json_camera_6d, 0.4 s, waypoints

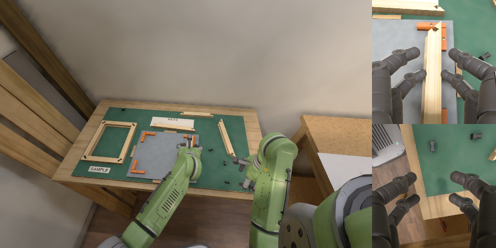R 239 214 679, -7 57 82, 21 -79 57, 46, tips 18 -31 147, 18 31 146, -18 31 146, -18 -30 146. L 18 119 809, 5 -10 99, 100 8 -4, 39, tips 18 27 146, 18 -27 147, -18 -18 147, -18 18 147. Base. Head -10 49. Camera 762, 0 -65 -76
{"right": {"position": [0.239, 0.214, 0.679], "rotation": [-0.975, -0.211, 0.069, 0.212, -0.792, 0.572], "gripper": 0.046, "thumb": [0.018, -0.031, 0.147], "index": [0.018, 0.031, 0.146], "middle": [-0.018, 0.031, 0.146], "ring": [-0.018, -0.030, 0.146]}, "left": {"position": [0.018, 0.119, 0.809], "rotation": [0.075, -0.992, -0.103, 0.996, 0.080, -0.042], "gripper": 0.039, "thumb": [0.018, 0.027, 0.146], "index": [0.018, -0.027, 0.147], "middle": [-0.018, -0.018, 0.147], "ring": [-0.018, 0.018, 0.147]}, "base": [0.000, 0.000, 0.000], "head": [-0.167, 0.861]}

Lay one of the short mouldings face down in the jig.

{"right": {"position": [0.239, 0.215, 0.679], "rotation": [-0.975, -0.210, 0.069, 0.212, -0.793, 0.571], "gripper": 0.046, "thumb": [0.018, -0.031, 0.147], "index": [0.018, 0.031, 0.146], "middle": [-0.018, 0.031, 0.146], "ring": [-0.018, -0.031, 0.146]}, "left": {"position": [0.015, 0.128, 0.818], "rotation": [0.075, -0.992, -0.103, 0.996, 0.080, -0.042], "gripper": 0.039, "thumb": [0.018, 0.027, 0.146], "index": [0.018, -0.028, 0.147], "middle": [-0.018, -0.006, 0.143], "ring": [-0.018, 0.006, 0.143]}, "base": [0.000, 0.000, 0.000], "head": [-0.167, 0.861]}
